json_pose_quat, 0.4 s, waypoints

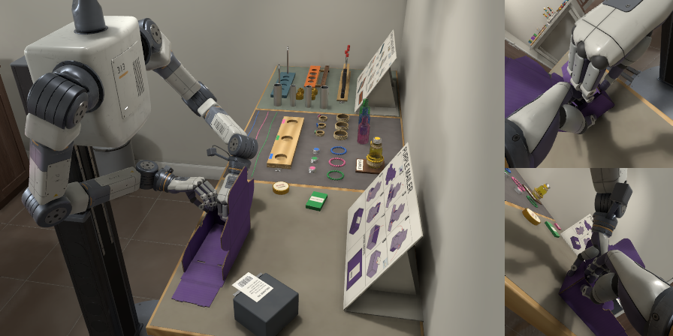R 282 69 891, 61 -24 -75, 79 17 59, 16, tips 15 34 124, 20 71 127, 4 58 126, -13 59 122, -28 61 109. L 337 74 856, 1 1 -100, 19 98 1, 4, tips 16 -39 123, 21 -59 125, 4 -58 123, -12 -58 121, -27 -61 109. Base. Camera 674 -1061 1765, -19 83 -53, 98 20 -3
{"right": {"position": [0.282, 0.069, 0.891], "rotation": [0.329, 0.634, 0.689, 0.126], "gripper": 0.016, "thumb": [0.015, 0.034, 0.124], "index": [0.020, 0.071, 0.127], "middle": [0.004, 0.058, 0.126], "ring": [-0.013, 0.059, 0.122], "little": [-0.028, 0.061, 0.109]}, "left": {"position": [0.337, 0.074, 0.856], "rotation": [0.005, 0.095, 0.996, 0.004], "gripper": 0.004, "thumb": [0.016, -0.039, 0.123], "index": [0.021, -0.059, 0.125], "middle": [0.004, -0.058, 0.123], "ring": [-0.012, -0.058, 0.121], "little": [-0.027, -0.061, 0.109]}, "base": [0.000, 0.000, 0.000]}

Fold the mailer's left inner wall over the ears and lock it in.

{"right": {"position": [0.279, 0.058, 0.911], "rotation": [0.325, 0.635, 0.691, 0.117], "gripper": 0.015, "thumb": [0.015, 0.033, 0.124], "index": [0.021, 0.069, 0.127], "middle": [0.004, 0.058, 0.125], "little": [-0.027, 0.061, 0.109]}, "left": {"position": [0.335, 0.074, 0.855], "rotation": [0.001, 0.096, 0.995, 0.003], "gripper": 0.000, "thumb": [0.018, -0.063, 0.112], "index": [0.020, -0.043, 0.119], "middle": [0.004, -0.048, 0.117], "ring": [-0.012, -0.055, 0.120], "little": [-0.027, -0.060, 0.109]}}
